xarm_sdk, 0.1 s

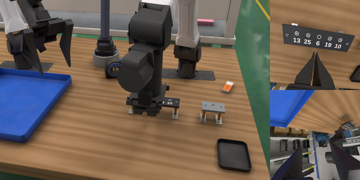R 296 -72 136, 58 54 -61, -70 71 -3, 75. L 337 192 41, 0 1 -100, 13 99 1, 4. Camera 892 211 469, -83 -9 -55, -11 99 0
right.set_servo_cartesian([295.8, -71.7, 135.9, -177.1, 52.5, -133.3])
right.set_gripper_position(850)
left.set_servo_cartesian([336.7, 192.0, 40.9, 179.5, 0.0, 172.3])
left.set_gripper_position(41)

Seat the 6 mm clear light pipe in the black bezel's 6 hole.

right.set_servo_cartesian([296.0, -71.7, 136.1, -177.1, 52.5, -133.4])
left.set_servo_cartesian([334.7, 192.4, 40.9, 179.4, 0.3, 174.6])
left.set_gripper_position(38)
